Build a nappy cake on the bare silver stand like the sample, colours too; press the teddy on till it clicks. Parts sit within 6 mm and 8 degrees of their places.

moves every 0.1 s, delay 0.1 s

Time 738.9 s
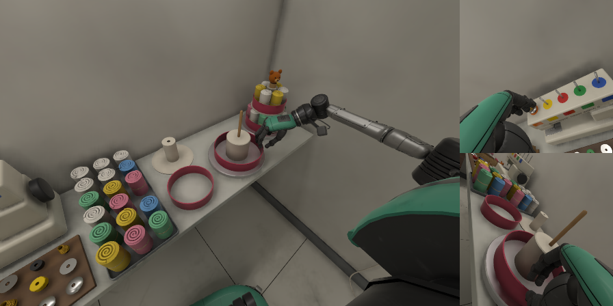C546 R539609367473596500404473501012t515533624i524560625m506561625r490539564l478539559e605553295 L376544253500600500581500442096t515512623i521394624m504394625r487393622l472396602e389535163 E476539

R500477500r500501501
R500488500r500501501
R500495500
hold
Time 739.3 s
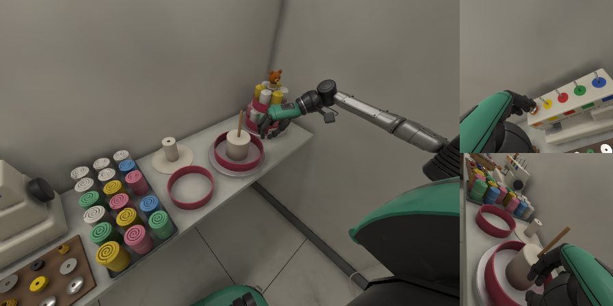C546 R539600367473596500404473501012t515533624i524560625m506561625r490540565l478539559e606550294 L376544253500600500581500442096t515512623i521394624m504394625r487393622l472396602e389535163 E476539

hold
Ri499501500
Rt500495502i499507502m500497498
Rt500481503i498522503m499487486
Rt500466501i497535501m499481466
Rt501462498i494536497m500486456
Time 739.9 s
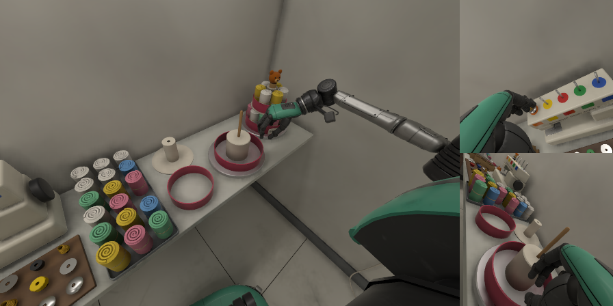C546 R539599367473596500404473501020t515527626i523568627m506556621r490540566l478539559e606550294 L376544253500600500581500442096t515512623i521394624m504394625r487393622l472396602e389535163 E476539

Rt500471496i494525495m501496465
Ri494512497
Rt500494498
hold
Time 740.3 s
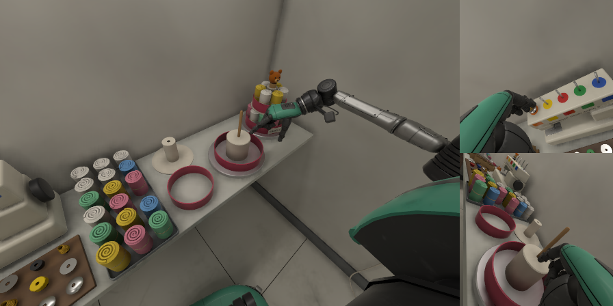C546 R539599367473596500404473501069t515490623i517605624m506543576r490540566l478539559e606550294 L376544253500600500581500442096t515512623i521394624m504394625r487393622l472396602e389535163 E476539

R501501500500500499500t500508501i500497501
R507504500500502495500t500514502i500493502
R513508500500503491500t500517501i500488501
R520513500500505487500t500514500i500489500
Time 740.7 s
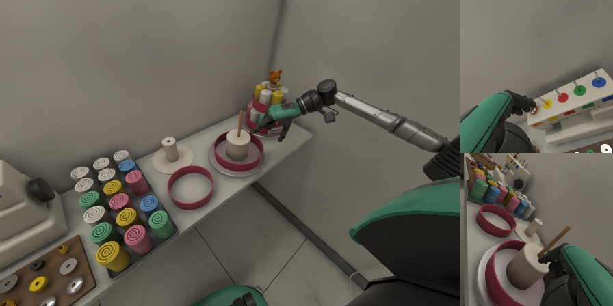C546 R540600367476597500403476502062t515495624i515601625m506543575r490540566l478539559e606550294 L376544253500600500581500442096t515512623i521394624m504394625r487393622l472396602e389535163 E476539

R523515499500506484500t500511500
R521514499500506485500i500493499
R515510500500504489500t500506500i500498500m500500499
R508505500t500511499i500491500m500500498r500500498l500500499
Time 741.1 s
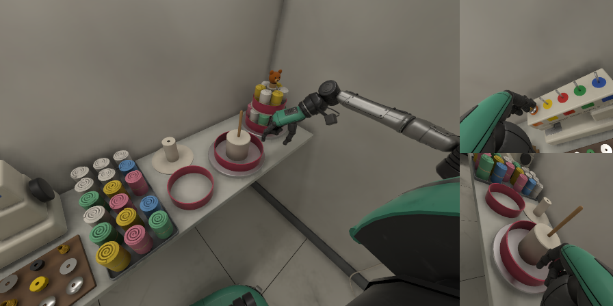C546 R550606367495600501401495509041t515510624i515589625m506543575r490540566l478539559e609547292 L376544253500600500581500442096t515512623i521394624m504394625r487393622l472396602e389535163 E476539

Rt500501500i500496500m500500499r499500500l501500500
Rt500504500i500493500
Rt500494500i500499500m500500501r500500501l500500501
R500501500t500496500i500501500
